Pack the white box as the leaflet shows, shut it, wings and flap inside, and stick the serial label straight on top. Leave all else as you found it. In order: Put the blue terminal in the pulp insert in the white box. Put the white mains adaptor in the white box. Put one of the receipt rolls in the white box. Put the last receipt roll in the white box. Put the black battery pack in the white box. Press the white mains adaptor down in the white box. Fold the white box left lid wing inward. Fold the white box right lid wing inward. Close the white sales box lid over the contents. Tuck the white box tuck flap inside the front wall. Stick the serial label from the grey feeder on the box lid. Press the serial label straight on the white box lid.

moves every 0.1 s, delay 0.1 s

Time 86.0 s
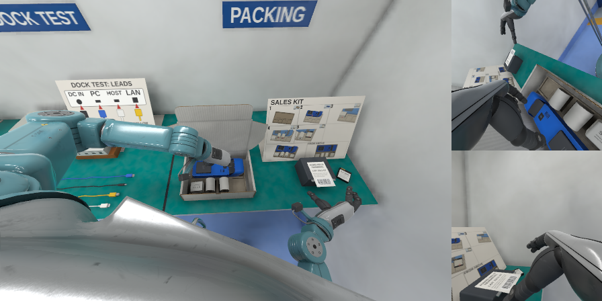C554 R588630298531550581590457493096t515488623i521606624m504606625e550613189 L491629329487594531401487496049t515497624i515409625m506456574e404571315 E520554

L487472532498506494500
L493483522499504496500
L498494508
hold
hold
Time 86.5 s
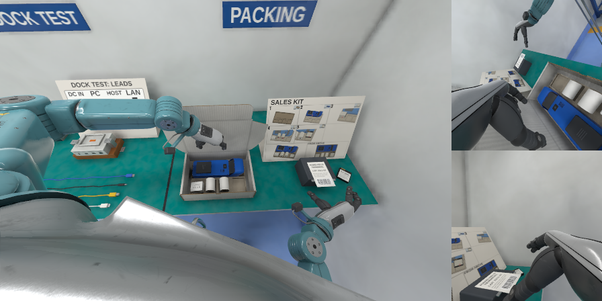C554 R588630298531550581590457493096t515488623i521606624m504606625e550613189 L487619339496595530400494504049t515497624i515410625m506456574e396560313 E520554

B500500499
B501498494
B504495484
B506492472
B509488461
B511485451
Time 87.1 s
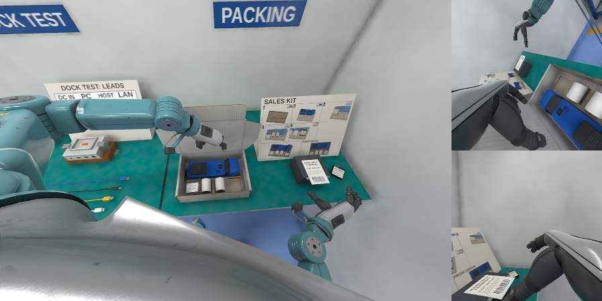C554 R588630298531550581590457493096t515488623i521606624m504606625e551613188 L487619339495595530400494504049t515497624i515410625m506456574e399560315 E520554

B512483442
B513481435
B514478430
L500500500 B515477427
B515477425
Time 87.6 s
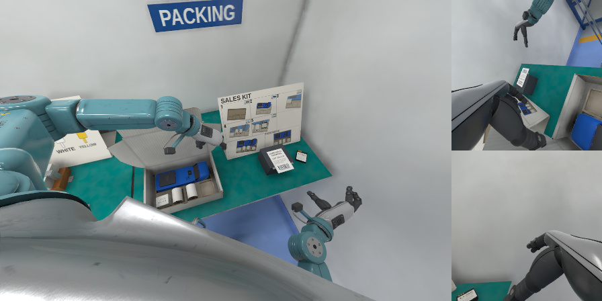C554 R588629298531550581590457493096t515488623i521606624m504606625e551613189 L487619339495595530400494503049t515497624i515410625m506456574e397560313 E520554

B515477424
B515477425
B515479429
B513480435
B512482442
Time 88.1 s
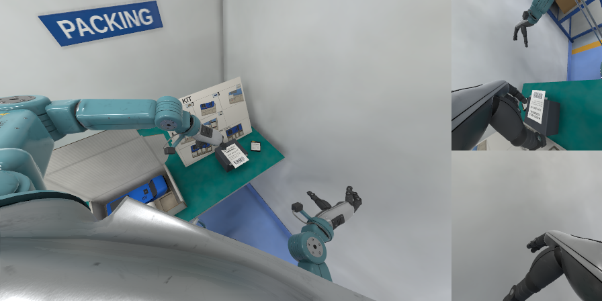C554 R588630298531551581590457493096t515488623i521606624m504606625e550613189 L487619339495595530400494503049t515497624i515410625m506456574e396560313 E520554

B510485450
B509488460
B507491470
B504495481
hold
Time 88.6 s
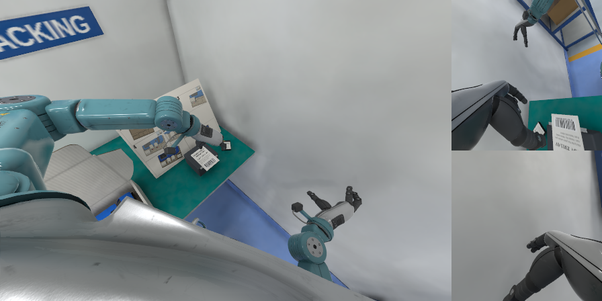C554 R588630298531551581590457493096t515488623i521606624m504606625e550613188 L487619339495595530400494503049t515497624i515410625m506456574e397560314 E520554

hold
hold
hold
hold
hold
